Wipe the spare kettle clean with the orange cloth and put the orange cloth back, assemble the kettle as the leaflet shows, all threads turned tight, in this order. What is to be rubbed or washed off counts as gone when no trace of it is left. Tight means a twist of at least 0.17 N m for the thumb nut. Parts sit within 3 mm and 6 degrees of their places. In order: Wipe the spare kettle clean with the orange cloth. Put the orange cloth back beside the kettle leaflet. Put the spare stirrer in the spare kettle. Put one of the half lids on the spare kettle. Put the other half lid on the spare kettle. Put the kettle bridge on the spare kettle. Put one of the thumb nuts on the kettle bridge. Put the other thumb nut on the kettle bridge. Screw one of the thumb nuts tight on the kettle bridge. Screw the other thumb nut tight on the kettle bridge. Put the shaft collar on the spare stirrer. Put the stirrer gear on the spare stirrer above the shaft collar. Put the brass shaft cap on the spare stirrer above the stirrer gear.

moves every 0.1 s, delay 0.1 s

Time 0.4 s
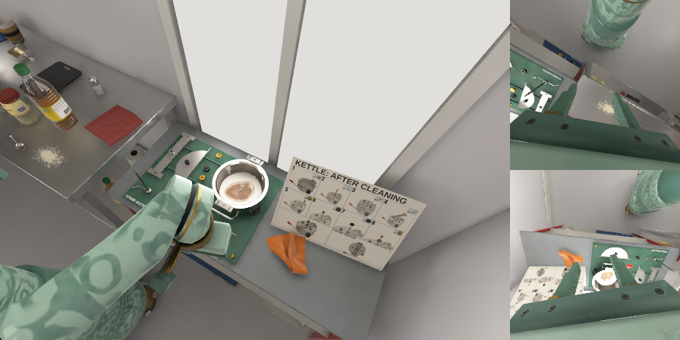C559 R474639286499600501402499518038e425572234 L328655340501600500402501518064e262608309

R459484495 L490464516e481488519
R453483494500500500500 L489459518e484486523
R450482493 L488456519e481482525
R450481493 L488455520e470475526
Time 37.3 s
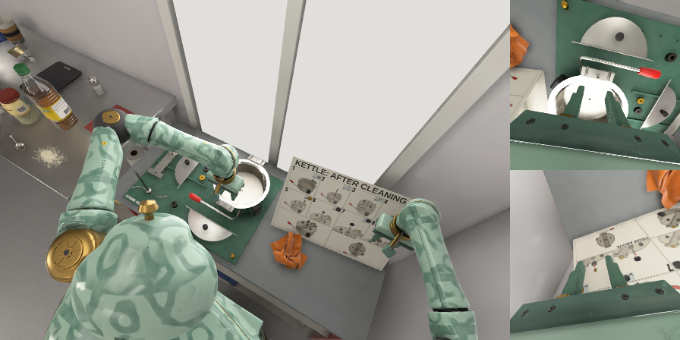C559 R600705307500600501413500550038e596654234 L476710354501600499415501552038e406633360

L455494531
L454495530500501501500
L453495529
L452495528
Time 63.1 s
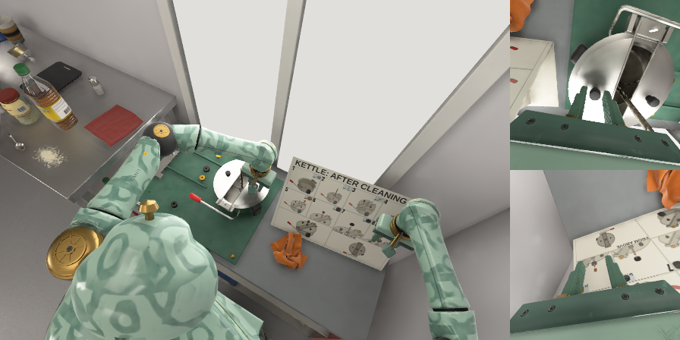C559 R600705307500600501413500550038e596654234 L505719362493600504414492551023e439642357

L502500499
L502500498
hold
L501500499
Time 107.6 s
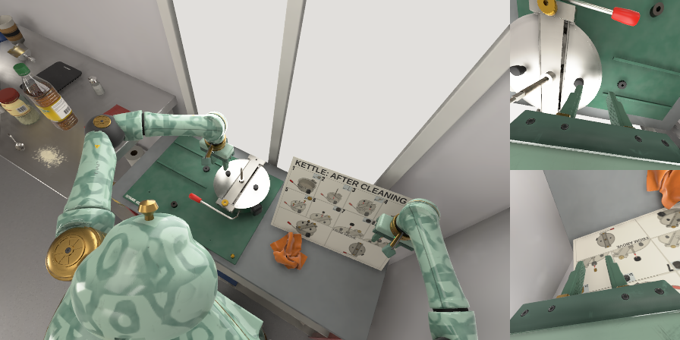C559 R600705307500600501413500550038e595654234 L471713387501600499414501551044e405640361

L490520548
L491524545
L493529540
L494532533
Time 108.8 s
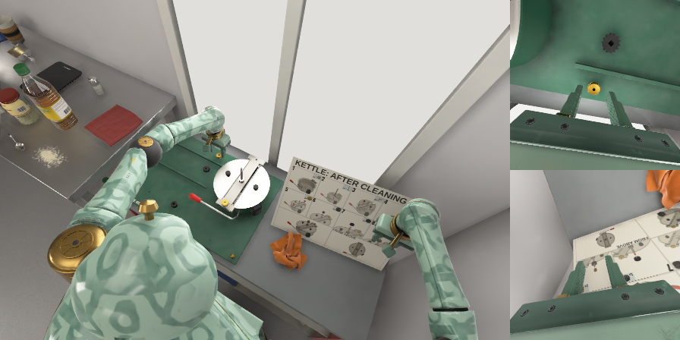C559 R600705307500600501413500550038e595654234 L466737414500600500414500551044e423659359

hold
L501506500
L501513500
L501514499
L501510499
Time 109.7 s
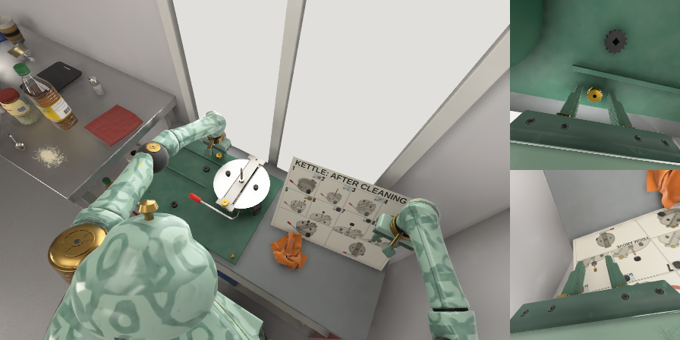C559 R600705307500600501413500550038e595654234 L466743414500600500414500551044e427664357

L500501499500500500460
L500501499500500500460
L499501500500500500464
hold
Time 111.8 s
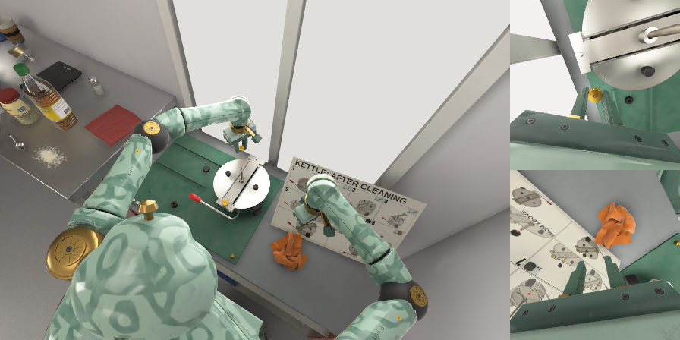C559 R540709326500600500421500439035e579662269 L494711399500600500422500438024e437639358

R454502514500468500500 L524493489500481500500
R454502514500468500500 L521501492500488500500
R454502514500468499500 L516507495501494499500
R454502514500468499500 L509507497501498499500
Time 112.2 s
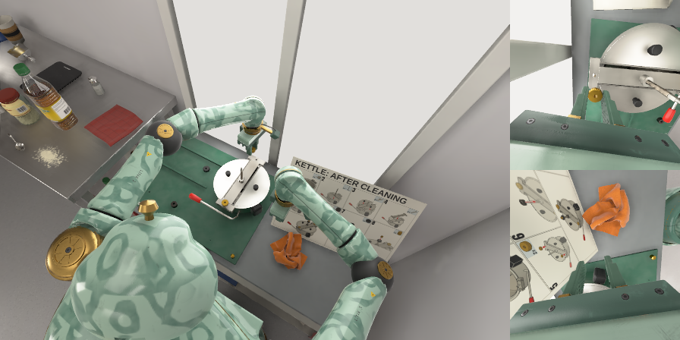C559 R520710333500600500461500408035e565666281 L504709395500600500440500420024e445640355

R454501513500469500500e462511521 L503506499
R453501513500469500500 L501503499500500500500
R452502514500471499500
R453502514500477499500
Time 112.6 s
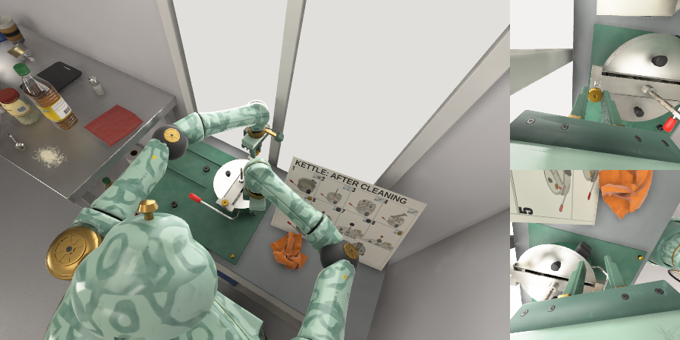C559 R499711339500600500508500400035e547669291 L506712395501600500441501419024e446641354

R456501513501483500500 L499499500
R464500510501490500500e464503508
R474501508501496500500
R484502505
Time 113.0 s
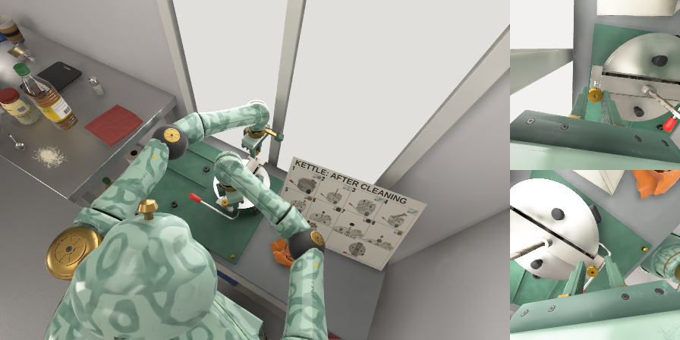C559 R481712345501600500531500405035e531670295 L505711395501600500441501419024e446641354

R491503502
R497503501
hold
hold
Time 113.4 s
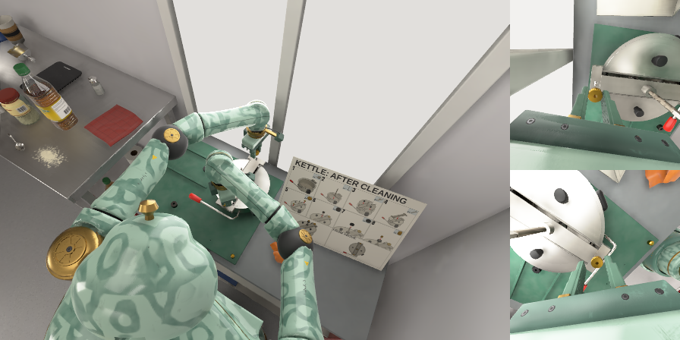C559 R478713346500600501531501405035e528670295 L505711395501600500441501419024e446641354

hold
hold
R500499499500499500500
L500501499
R500499500500500500500 L501506498
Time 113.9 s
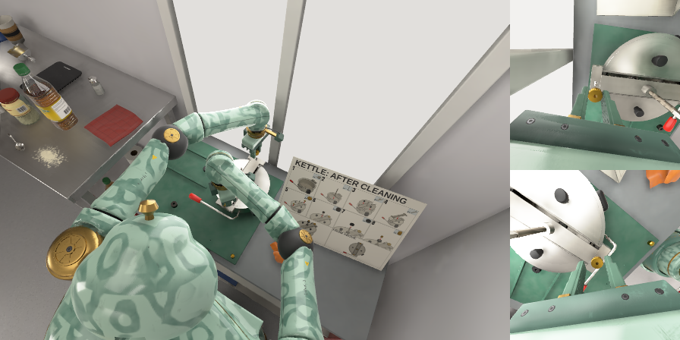C559 R478713346500600501531501405035e528670295 L505712395501600500441501419024e446641354

L503511497
L502512497
L500510498
R499500499 L500507500
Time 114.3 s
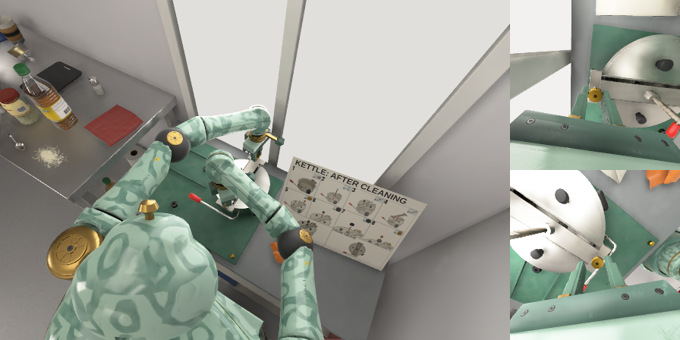C559 R478713346500600501531501405035e528670295 L506717394500600500441500420024e447644354

L500505500
L500503499
hold
hold
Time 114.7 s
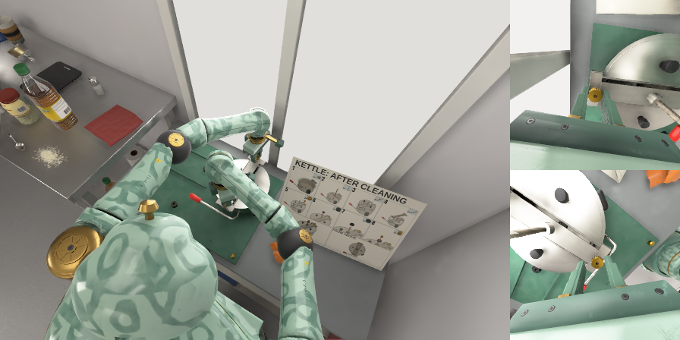C559 R478713346500600501531501405035e528670295 L506718394501600500441501419024e448646354

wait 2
R496505497499500501500 L500501500
R493511495498500502500 L500503500
R494512497
R497510498
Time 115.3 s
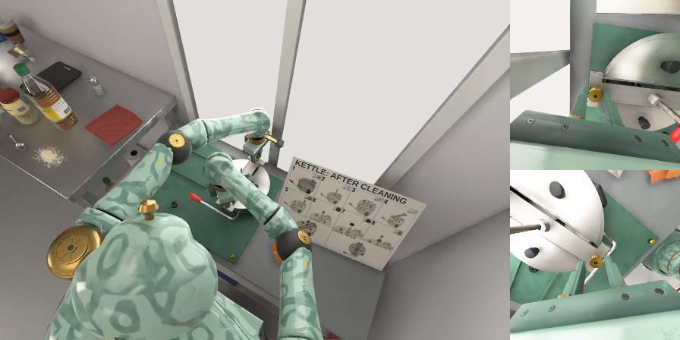C559 R476716345499600499531500405035e527673295 L506719394501600500441500419024e448646354

R499507499
R500504500
hold
hold
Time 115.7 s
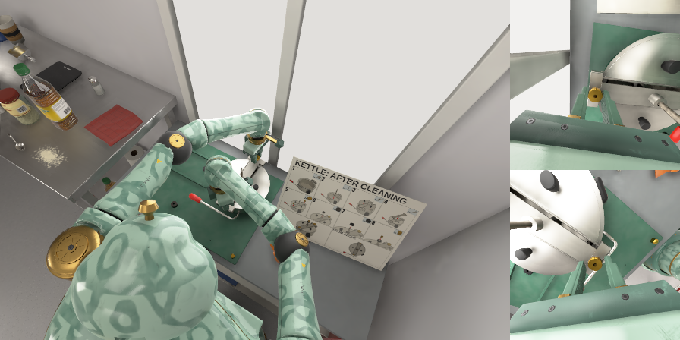C559 R476719345498600499531500405035e526674294 L506719394501600500441500419024e448646354

R500500499500500500483
hold
hold
hold
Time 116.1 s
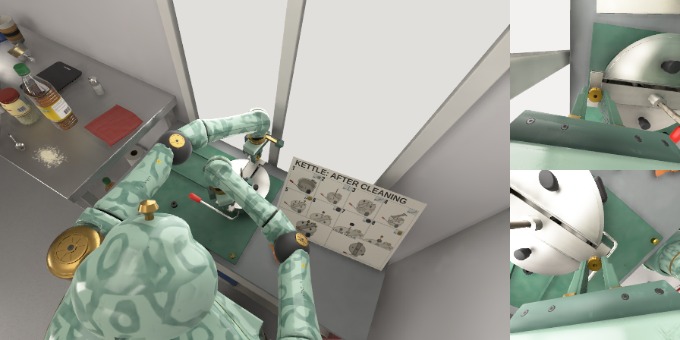C559 R476719345498600499531499405024e526674294 L506719394501600500441501419024e448646354

R501499500500503500491 L499500499500503500500
R500499500500520500500 L499500499500520500500e501499500
R500499500500539500500 L499500499500539500500
R501499500500547500500 L499500499500547500500
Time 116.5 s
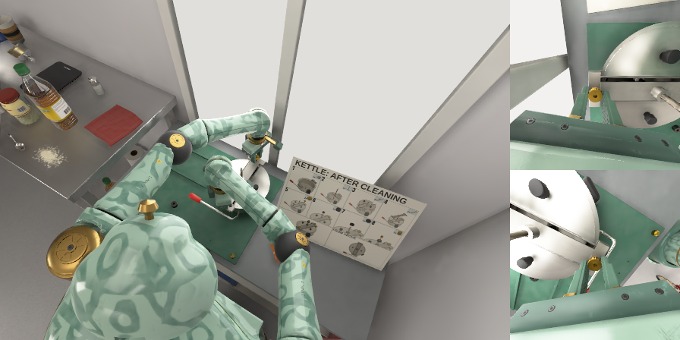C559 R476719345498600499501499400024e527672294 L506719394501600500419501441024e448646353

R501499500500547500500 L499500499500548501500
R501499499500547500500 L499500499501548501500
R500499499500548500500 L499500499500548500500
R500499499500548500500 L498500499500548500500
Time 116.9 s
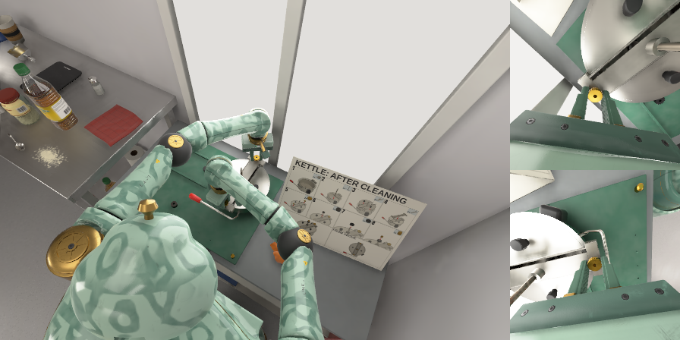C559 R476719345498600499434498425024e528669295 L507719394501600500400501510024e448649354

R500499499500547500500e502496502 L498500499500548501500e498502500
R500499499500547500500 L498500499500548501500
R500499499500547500500 L498500499500548501500
R499499499500547500500 L498500499500548501500
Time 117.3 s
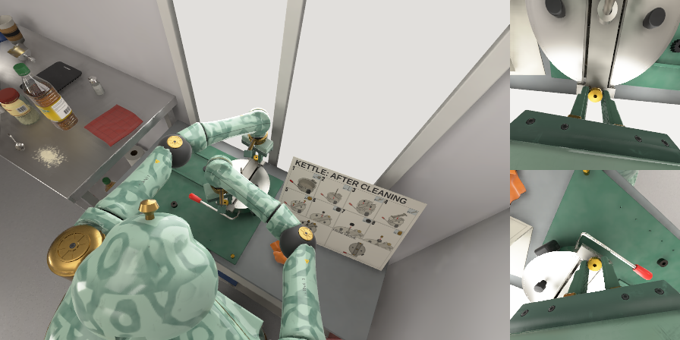C559 R476719345498600499401498488024e530667296 L507719394501600500433501574024e447651354

R499499499500548500500 L497500499501548501500
R499499499500548500500 L497500499501548501500e498502500
R498498499500547500500 L497500500500548501500
R498498499500547500500 L497500500500548501500
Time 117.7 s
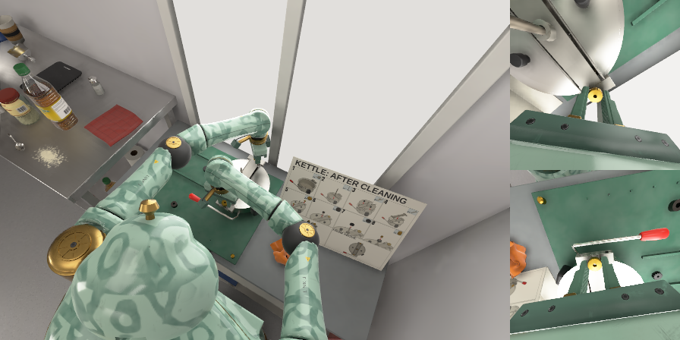C559 R476719345499600499424500565024e530663297 L507719394501600500508500600024e447652353

R498498499500544501500 L497500500501545501500
R498498499500527501500 L497500500501528500500
R498498499500509500510 L497500501500510500510
R497498500500501500507 L497500501500502501507
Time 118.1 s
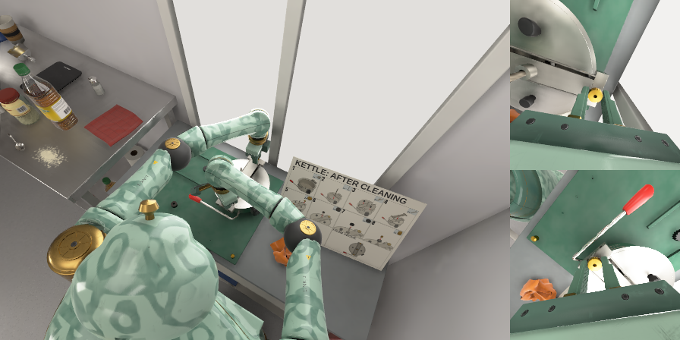C559 R476719345498600498450501586033e531660298 L506719394501600500541500591032e446654353

hold
R500500500
R501500499
L500497499
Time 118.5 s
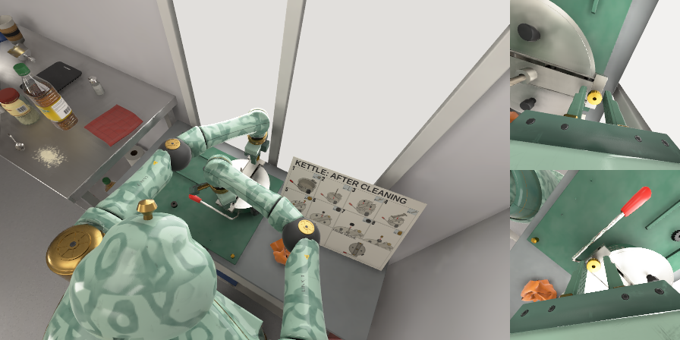C559 R476719345498600498449501586031e531660298 L506719394500600500541500591031e447654353

R500499499500496500500 L500495499500496500500
R500499500500477500500 L500496500500477499500e499493502
R500500500500457500500 L500498500500456499500
R500500499501447500500e498513498 L500499500500447500500
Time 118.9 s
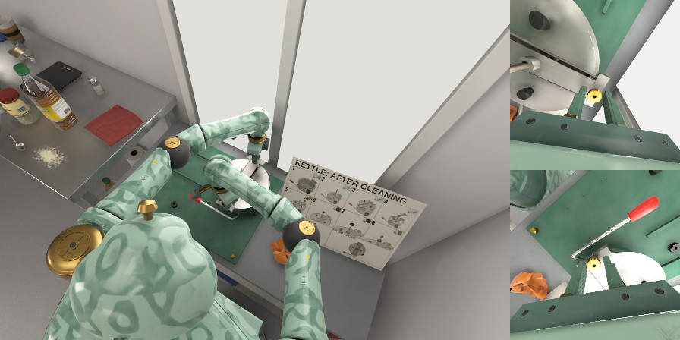C559 R476719345498600498423500564031e530662297 L506718394501600500508500600031e446652354

R500500499501446500500 L500499499500446500500
R500500499500446500500 L500499499500446500500
R500500499500446499500 L500499499500446500500
R500500500500446499500 L500499499500446499500e501494501
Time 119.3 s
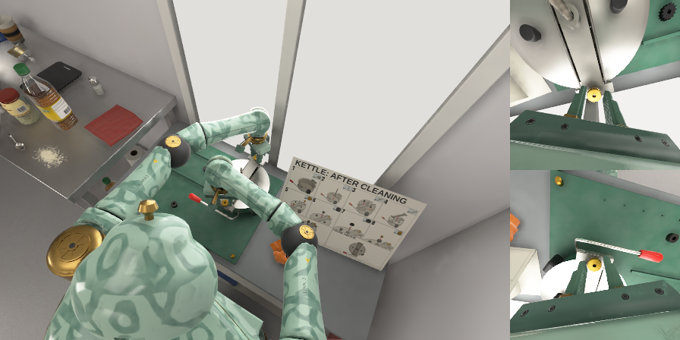C559 R476719345498600499403498475031e530667296 L506718394500600501424500565031e447650354

R500499500500446500500 L500500499499446499500
R500499499500446500500e496510497 L499499500499446499500
R499500499500446500500 L500499500500446500500
R499500500500446500500 L500499500500446500500
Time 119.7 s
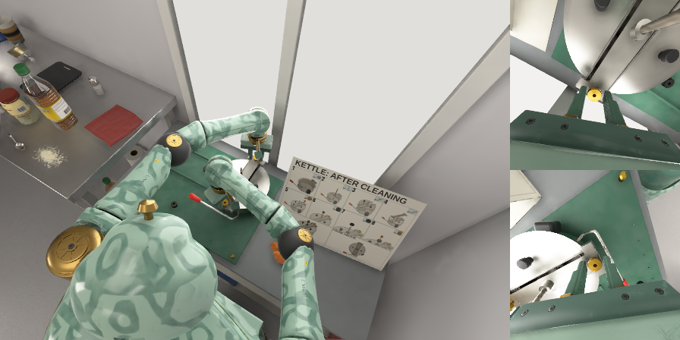C559 R476719345498600498444497417031e528670295 L506718394500600500400500498031e447648354

R500500499500446500500 L500499499500446500500e502493500
R500500499501446500500 L499499499500446500500
R500500499501450500500 L500499499500450499500
R500499500500469499500 L500499500500469499500
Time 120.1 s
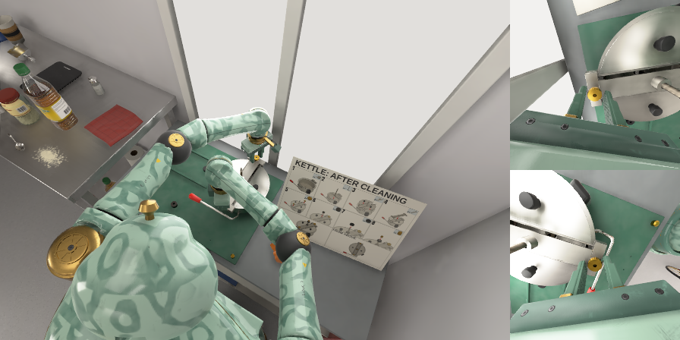C559 R476719345498600499521499402031e527674294 L506718394500600500432501426031e448645354

hold
R500500500500499500500 L500500499500499500500
hold
R500499499500500500487 L500499500500500500487
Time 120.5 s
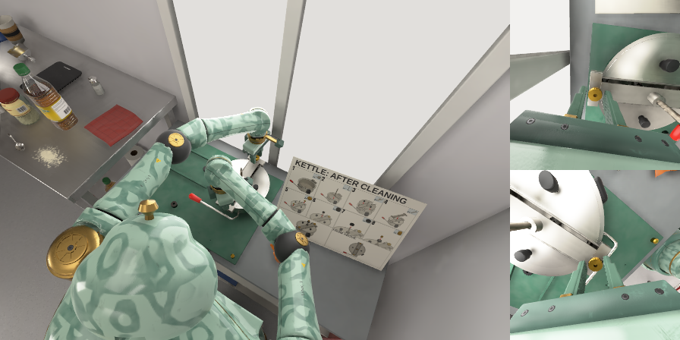C559 R476719345498600498530499405031e526673294 L506718394501600500440501420031e448645354

L499499500
hold
hold
R500499500500513500492 L500500500500513500500
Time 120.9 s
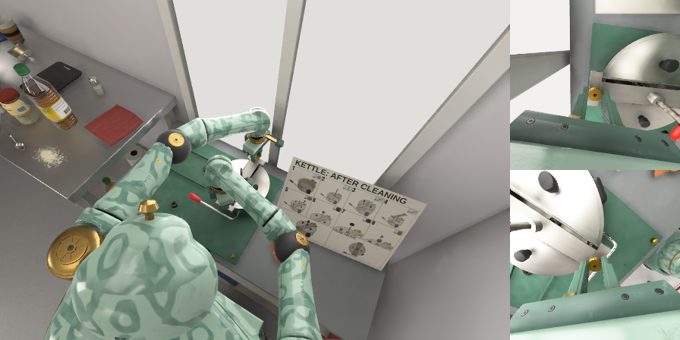C559 R476719345498600498530499405024e527673294 L506718394501600500440501420023e448645354

R500499500500535500500 L500500500500535500492e501502499
R500499500500549500500e502496501 L500500499500549500500
R500499500500553500500 L499500499500553501500
R499499500500554500500 L499500499500554501500
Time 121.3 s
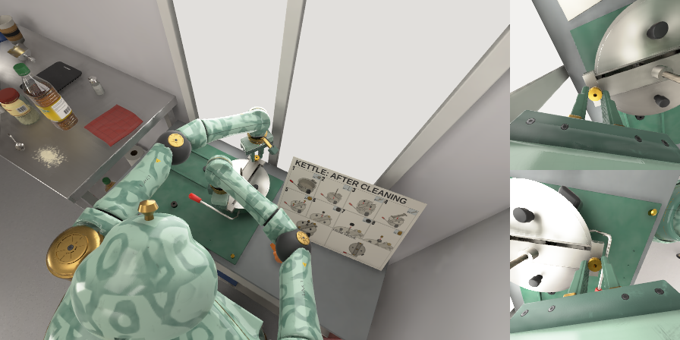C559 R476719345498600498466498406023e528672295 L506718394501600500404501474023e448647354

R499499500501554500500 L499500499500555500500
R499499500500554500500 L499500499500554500500
R500499500500554500500 L499500499501554501500e499503500
R500499500500554500500 L499500499501554501500
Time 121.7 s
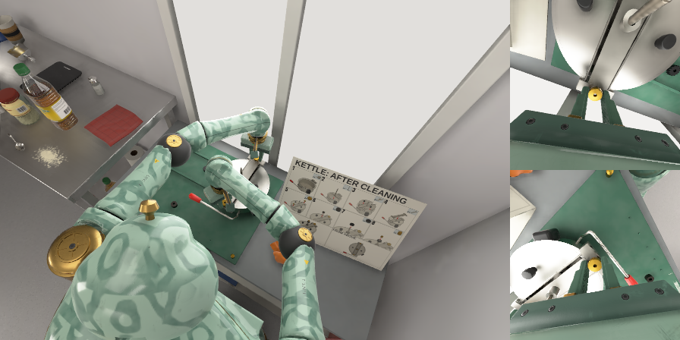C559 R476719345498600498407497462023e529668296 L507718394501600500416501554023e447649354

R499499500500554500500 L498500499500554501500
R499499500500555500500 L498500499500555501500
R499498500500555500500e502493502 L498500500500555501500e500503499
R499498500500554500500 L498500500500554501500
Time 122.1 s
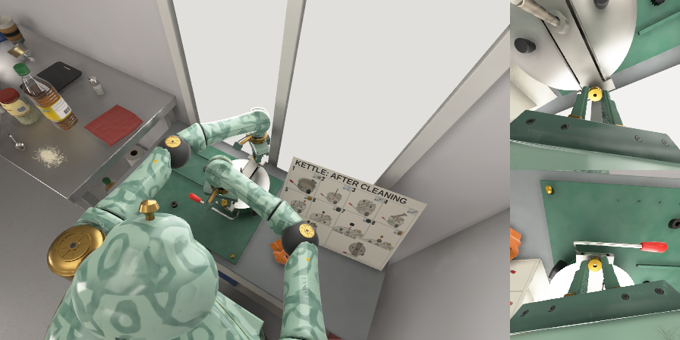C559 R476719345498600498415499553023e530664297 L507718394501600500494500600023e446651354

R499498500501554500500 L498500500501554501500
R499498500500542500500 L498500500501542501500
R499498500500519500500 L498500500501519500500
R499498500500504500510 L498499501501504500510
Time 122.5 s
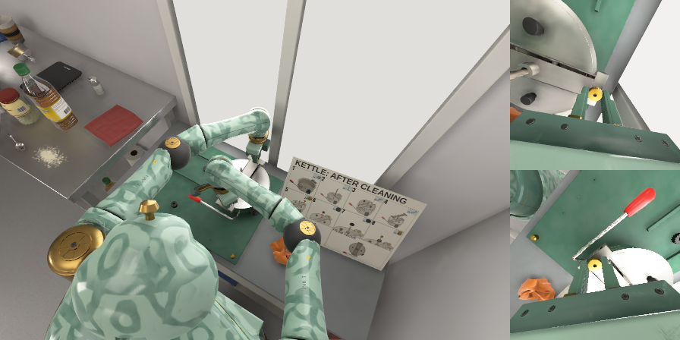C559 R476719345498600498449500586023e531661298 L507718394501600500541500591026e446653354

R499498500500500500508 L498499501500500501508
hold
L500500499500500500500
R501500499500487500500 L500500499500488500500
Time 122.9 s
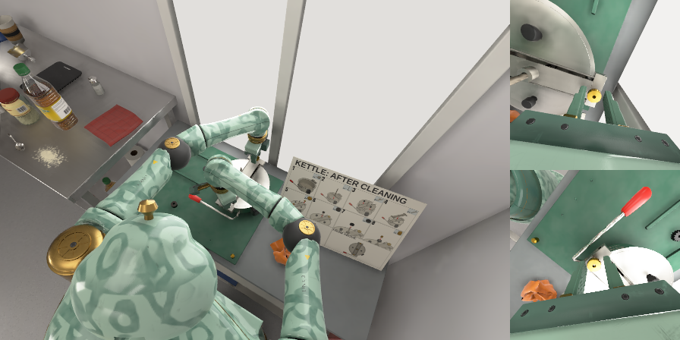C559 R476719345498600498447500585031e531661298 L506718394500600500539500592031e446653354

R500500499500465500500 L500499499500465500500
R500500499501451500500 L501499499500450499500e500493501
R500500500501447500500 L500499499500446500500
R500500500500446499500 L499499500500446500500
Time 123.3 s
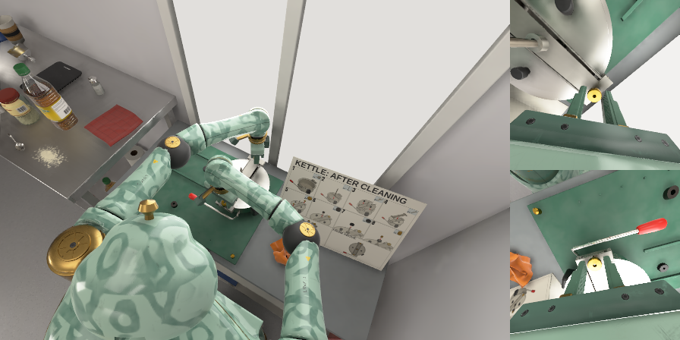C559 R476719345498600499407498537031e531664297 L506718394500600500476500597031e447651354

R500500499500446499500e495511497 L500499500500446500500
R499500499500446500500 L500499499500446500500
R500500499500446500500 L500499499500446499500
R500499499500446500500 L500499500500446499500
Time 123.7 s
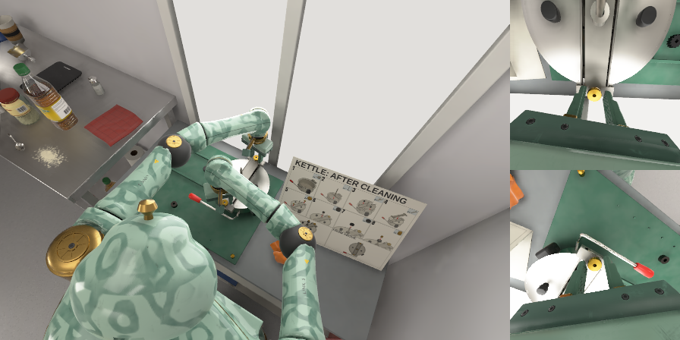C559 R476719345498600498415497447031e529668296 L506718394501600500408500539031e447649354

R499499500500446500500 L500499500500446500500e502493499
R500500500500445499500 L500499499499446500500
R500500499500445500500 L500499499499446499500
R499499499500446500500e495509497 L499499499500446499500
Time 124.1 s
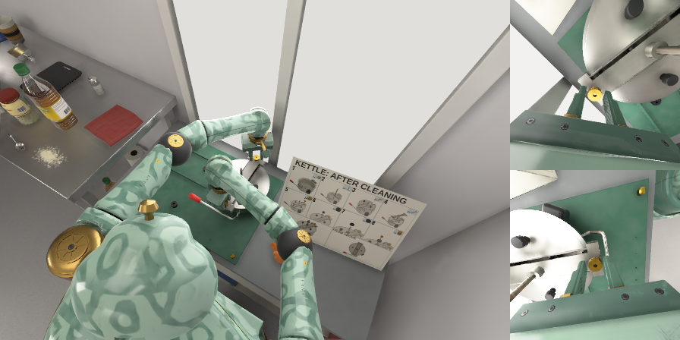C559 R476719345498600498472497404031e528671295 L506718394501600500405500468031e448647354

R500500499501446500500 L499500499500446500500
R500500499501459500500 L500500500500458500500e504494498
R500500500500481500500 L501499500500480500500
hold
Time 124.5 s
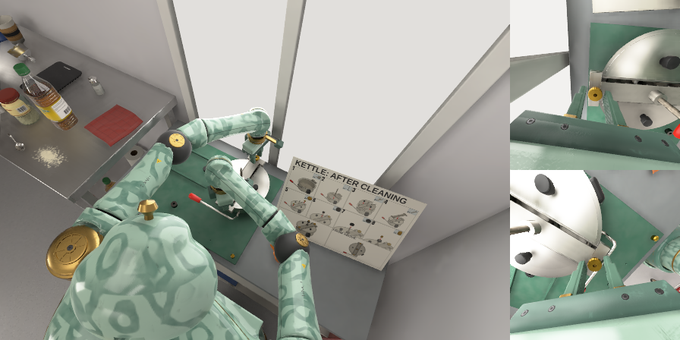C559 R476719345498600498530499405031e526674294 L506718394500600500440500420031e449645353

hold
R500499499
hold
hold
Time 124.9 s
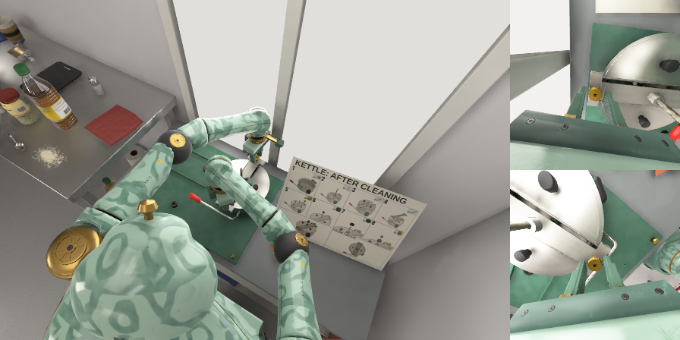C559 R476719345498600498530499405031e526674294 L506718394500600500440500420031e449645353

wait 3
R500499499
hold
hold
R500501500
R500501500500500500486 L499499499500500500486
R499501499
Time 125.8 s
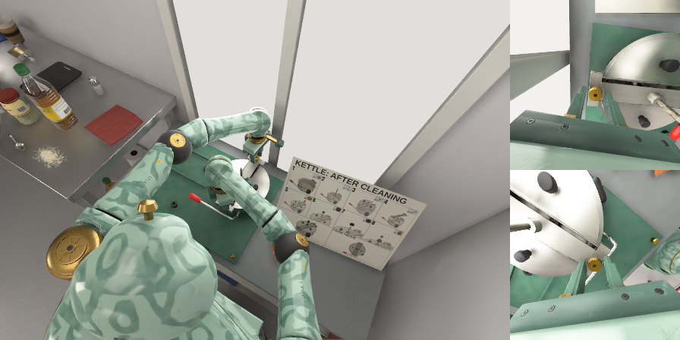C559 R476719345498600498530499405024e526674294 L506718394500600500440500420024e448645353

R499500499
L500499499
R499500499500503500500 L500499499500504500491
R499500499500523500491 L500499499500523500500
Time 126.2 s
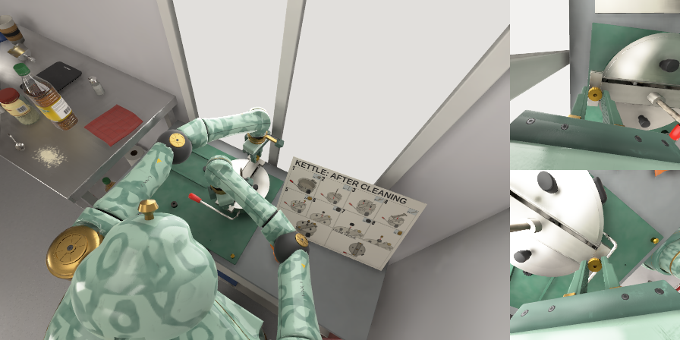C559 R476719345498600498528499404024e526674294 L506718394500600500438500422024e448645353

R499500499500544500500 L500499499500544500500
R499500499500552500500 L500499499500552500500
R499500499500554500500 L499499499500554500500
R499499499500554500500 L499499499500554500500e497502501
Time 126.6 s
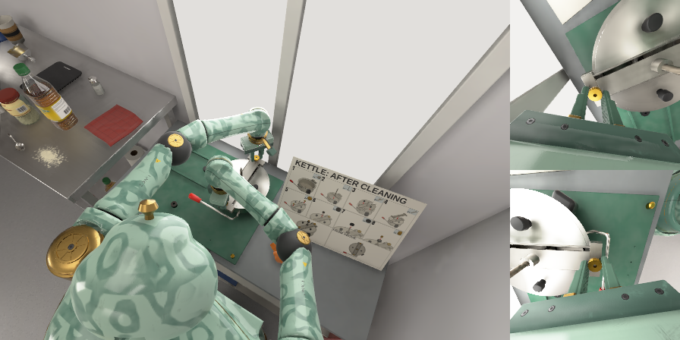C559 R476719345498600498456498410024e528671295 L506718394500600500401500484024e447648354

R499499499500554500500 L499499499500554500500
R499499500500554500500 L499499498500554500500
R499499500500554500500e501494501 L499499499501554500500
R499499500500554500500 L499499499500554501500
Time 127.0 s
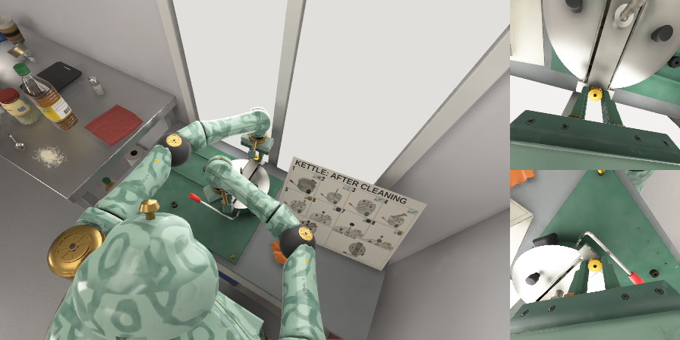C559 R476719345498600498404498472024e529668296 L507718394501600500422501562024e446649354

R499499500500554500500 L498499499500555501500
R499499500500554500500 L498499499500555501500
R499499500500554500500 L498499499501554501500e499502501
R499499500500554500500 L498499499501554500500
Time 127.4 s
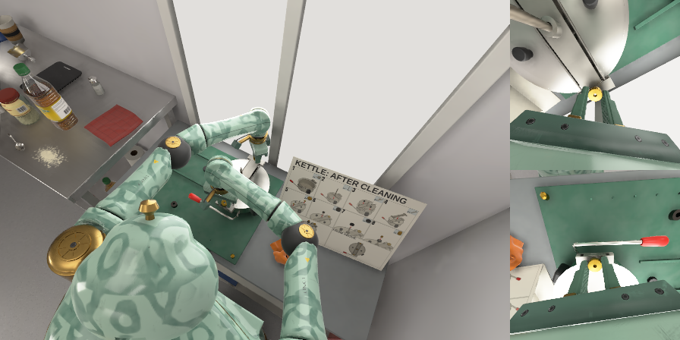C559 R476719345498600498415499552024e530664297 L507718394501600500494500600024e446652354

R499499500500550500500 L498499499500550501500
R499499500500531500500 L498499500500531501500
R499499500501511500510 L498499500500511500510
R499499500500502500507 L498499500500501500507
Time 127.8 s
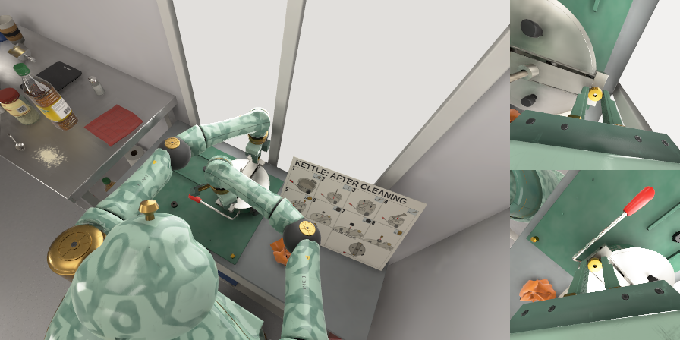C559 R476719345498600499449500586032e531661298 L506718394501600500542500591034e446653354

hold
hold
R501499499501496500500 L500499499500496500500
R500499499501476500500 L500499499500477500500
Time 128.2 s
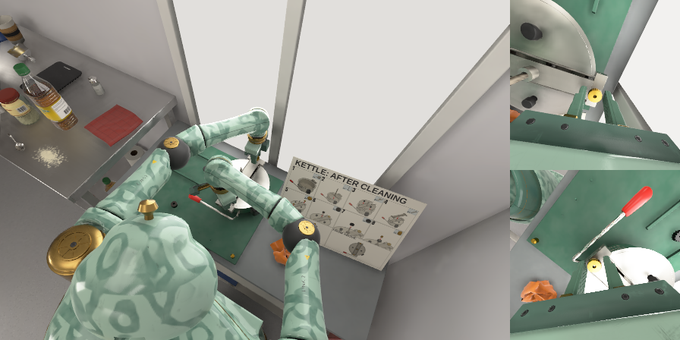C559 R476719345498600499448500585031e531661298 L506718394501600500539500592031e446653354

R500500499500456499500 L500499500500456500500
R500500500500448499500e496512497 L500499500500448500500e502493500
R500500500500446500500 L499500500500446500500
R500499499500445500500 L500499499500446500500
